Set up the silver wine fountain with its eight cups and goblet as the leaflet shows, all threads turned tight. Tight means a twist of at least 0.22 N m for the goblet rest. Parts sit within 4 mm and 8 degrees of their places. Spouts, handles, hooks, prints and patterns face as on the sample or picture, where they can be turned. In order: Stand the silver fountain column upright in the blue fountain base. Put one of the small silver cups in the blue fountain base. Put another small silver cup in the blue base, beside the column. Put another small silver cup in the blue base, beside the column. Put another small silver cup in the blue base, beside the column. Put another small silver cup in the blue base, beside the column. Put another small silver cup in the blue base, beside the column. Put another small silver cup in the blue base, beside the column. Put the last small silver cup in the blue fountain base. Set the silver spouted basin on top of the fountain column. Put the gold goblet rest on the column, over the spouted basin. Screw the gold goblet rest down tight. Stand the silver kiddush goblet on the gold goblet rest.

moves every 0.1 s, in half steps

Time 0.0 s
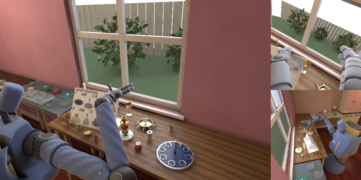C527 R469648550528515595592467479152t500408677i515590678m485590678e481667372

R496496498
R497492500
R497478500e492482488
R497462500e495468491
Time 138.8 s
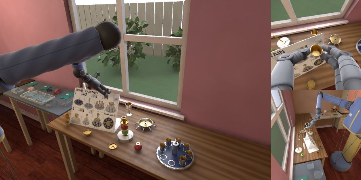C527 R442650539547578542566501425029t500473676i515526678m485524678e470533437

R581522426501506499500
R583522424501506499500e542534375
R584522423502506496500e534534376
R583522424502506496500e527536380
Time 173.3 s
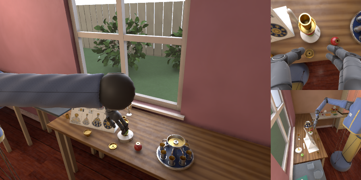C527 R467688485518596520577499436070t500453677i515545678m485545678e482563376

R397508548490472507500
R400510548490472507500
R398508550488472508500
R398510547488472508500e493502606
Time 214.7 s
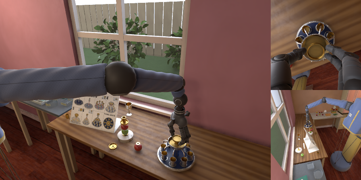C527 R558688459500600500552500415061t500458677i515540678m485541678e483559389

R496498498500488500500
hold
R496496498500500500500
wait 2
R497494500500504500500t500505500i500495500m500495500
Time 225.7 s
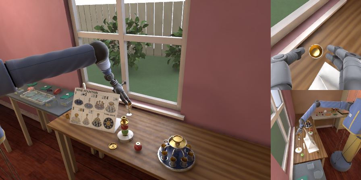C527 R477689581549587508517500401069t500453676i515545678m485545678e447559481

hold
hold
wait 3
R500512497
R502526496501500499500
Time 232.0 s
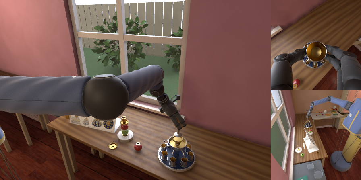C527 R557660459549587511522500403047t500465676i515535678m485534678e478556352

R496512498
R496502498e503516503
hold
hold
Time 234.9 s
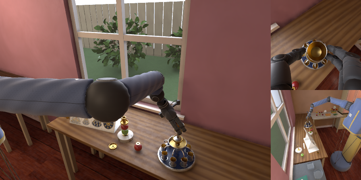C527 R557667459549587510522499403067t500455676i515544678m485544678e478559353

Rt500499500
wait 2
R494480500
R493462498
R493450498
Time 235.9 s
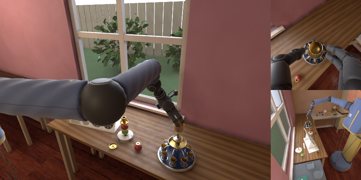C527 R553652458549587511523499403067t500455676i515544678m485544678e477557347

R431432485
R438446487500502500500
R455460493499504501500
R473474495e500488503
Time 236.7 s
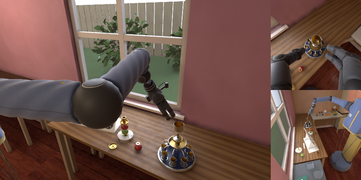C527 R539639455549587510522499402067t500454676i515544678m485544678e475555342

hold
hold
hold
hold
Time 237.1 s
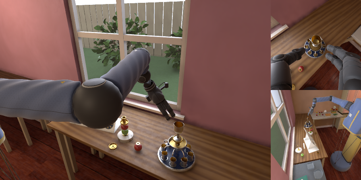C527 R539639455549587510522499402067t500454676i515544678m485544678e475555342

hold
hold
hold
hold
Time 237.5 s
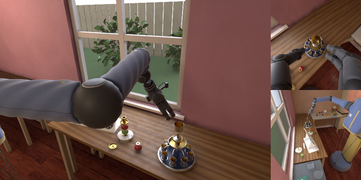C527 R539639455548587510522499402067t500454676i515544678m485544678e475555342

done
